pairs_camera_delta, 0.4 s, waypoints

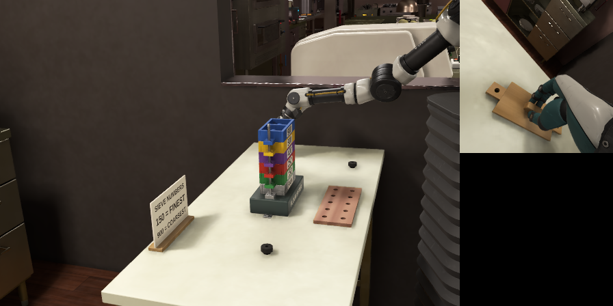R 158 1 1898, 5 95 31, -100 3 7, 9, tips 15 33 124, 24 57 126, 6 58 125, -10 40 64, -21 39 58. Base. Camera 1375, -5 -95 -31

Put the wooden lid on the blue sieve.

position x=-3 y=-31 z=-15 rotation rx=-0.1 ry=+1.0 rz=+0.2 grip=-9 thumb thumb_x=+4 thumb_y=+32 thumb_z=-14 index index_x=-3 index_y=-15 index_z=-6 middle middle_x=-1 middle_y=-13 middle_z=-6 ring ring_x=+0 ring_y=+0 ring_z=-5 little little_x=+1 little_y=+0 little_z=-3 | base forward=+0 left=+0 turn_left=+0.0
